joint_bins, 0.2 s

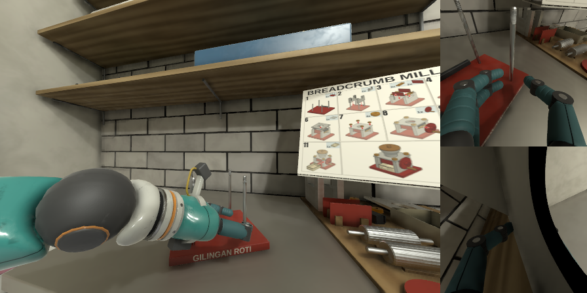R joints -28 76 56 62 -1 84 49, 285 -648 375, 73 62 29, -65 51 56, 0, tips 0 -7 144, 12 5 146, -12 8 146. L joints 68 33 -68 106 -148 31 -53, 461 -160 67, 39 -84 -39, -91 -42 0, 34, tips 0 26 146, 12 -25 146, -12 -25 146. Torso joints 481. Base. Head -20 -1. Camera 192 -31 212, 94 -34 2, -34 -94 0

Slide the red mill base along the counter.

128 128 128 128 128 128 128 1 128 128 128 128 128 128 128 128 128 134 108 124 98 131 119 123 69 128 128 128 128 128 128 128 128 128 128 128 128 128 128 128
